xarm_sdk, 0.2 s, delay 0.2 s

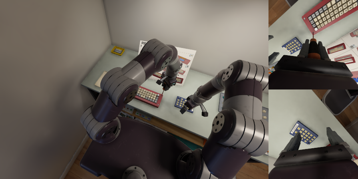R 420 -183 974, -1 0 -100, -78 63 1, 88. L 486 7 1031, 0 0 -100, 67 74 0, 30. Base. Head 24 60. Camera 3 26 1751, 45 20 -87, 41 -91 0
right.set_servo_cartesian([420.4, -183.5, 974.1, 179.5, -0.2, -128.9])
right.set_gripper_position(800)
left.set_servo_cartesian([486.5, 7.2, 1030.8, -179.9, 0.1, 137.9])
left.set_gripper_position(271)
base.move(0.0, 0.0, 0.0)
head.move(24.0, 60.2)

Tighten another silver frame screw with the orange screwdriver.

right.set_servo_cartesian([420.4, -183.4, 974.2, 179.6, -0.2, -128.9])
left.set_servo_cartesian([486.8, 7.1, 1027.8, -180.1, -0.1, 84.0])
left.set_gripper_position(0)
base.move(-0.1, 0.0, 0.0)
